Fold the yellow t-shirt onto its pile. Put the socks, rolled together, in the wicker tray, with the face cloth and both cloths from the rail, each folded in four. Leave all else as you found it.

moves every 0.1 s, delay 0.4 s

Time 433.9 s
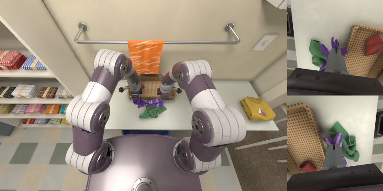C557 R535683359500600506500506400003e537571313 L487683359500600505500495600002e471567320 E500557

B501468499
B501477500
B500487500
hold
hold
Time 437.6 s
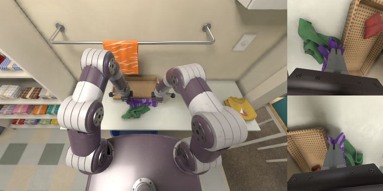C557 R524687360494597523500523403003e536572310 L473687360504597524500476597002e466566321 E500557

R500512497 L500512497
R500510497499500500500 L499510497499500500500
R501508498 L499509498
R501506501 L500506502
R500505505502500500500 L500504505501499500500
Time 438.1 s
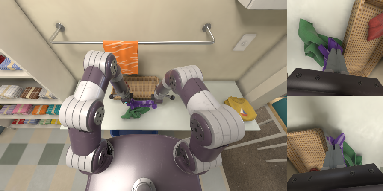C557 R524692359494597523500523403003e536575312 L473691359505597523500477597002e466569322 E500557

R500504509 L500504509502500500500
R500503512502500500500 L500503512502500500500
R500502515502500500500 L500502515502500500500
R500503515502500500500 L500503515502500500500
R500503515503500500500 L500503516503500500500
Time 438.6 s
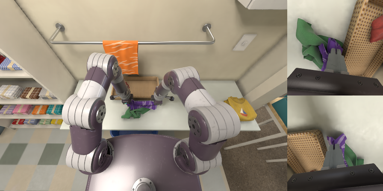C557 R524696360494597523500523403003e535579314 L473696360505597523500477597002e466573325 E500557

R500502516503500500500 L500502516503500500500
R500502517503500500500 L500502517504500500500
R500503518503500501500 L499503518504500500500
R500502520504500501500 L499502519504500500500
R500502520504499500500 L500502519503500500500
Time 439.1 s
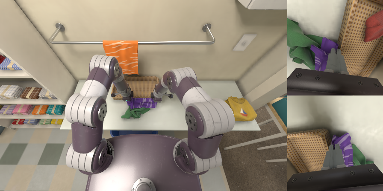C557 R524699368494596526500526403003e535583317 L473698368505596526500474596002e466577327 E500557

R500503518504499500500 L500502519503499500500
R500503517503500500500 L500503518504499500500
R501502517503500500500 L500502518504500500500
R501502518504500500500 L500502517504500500500
R500503517504500500500 L500503516503500500500
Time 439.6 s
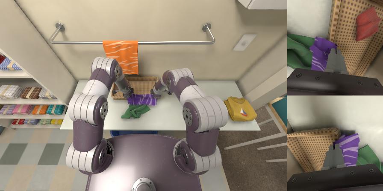C557 R524700378493595531501531405003e536587321 L473700378505595531500468595002e465582330 E500557

R500503516504500500500 L499503516503500500500
R500503515503500501500 L499503516504500500500
R500503516503500501500 L500502516504500500500
R500503515504500500500 L500502515504500500500
R500502514504500500500 L500503513503500500500
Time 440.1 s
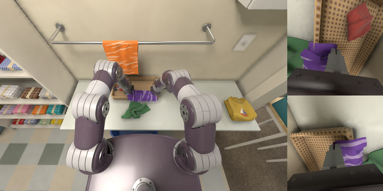C557 R524703388493593536500536407003e536593324 L473702388505593537500463593002e465587332 E500557

R500500508 L500501508
L500500502501500500500
hold
R500499499
L500498499
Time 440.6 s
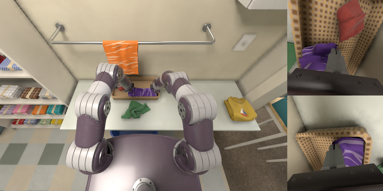C557 R524705396492591541500541409003e536598327 L473704396506591542500458591002e465592334 E500557

hold
hold
hold
R500503502501500500500 L500503503501500500500
R500507506 L500508506
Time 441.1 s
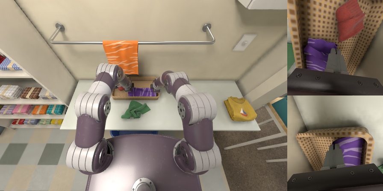C557 R524705396492591542500542409003e536599327 L472704396506591542500458591002e464593334 E500557

R500509508502500500500 L500510508502500500500
R500509507 L500508507
R500508506502500500500 L500507505502500500500
R500506505502499500500 L500506505502500500500
R500506503502499500500 L500507504502500500500
R500506503502500500500 L500507503
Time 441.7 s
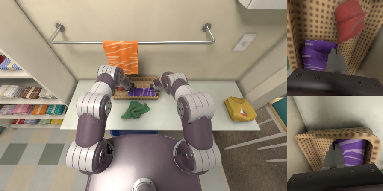C557 R524708399492590543500543410003e536603329 L473707399506590543500457590002e464597335 E500557

R500507503 L500507502501500500500
R500506502501500500500 L500506502501500500500
R500505501 L500505501502500500500
R500505500501500500500 L500504500
L500503499
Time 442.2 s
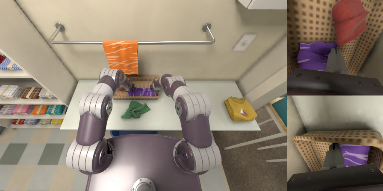C557 R524712402492589545500545411003e536608330 L472711402506589545500455589002e464602336 E500557

hold
hold
hold
R500499502500500500510 L500497502500500500510
R500497504500500500521 L500496504500500500522
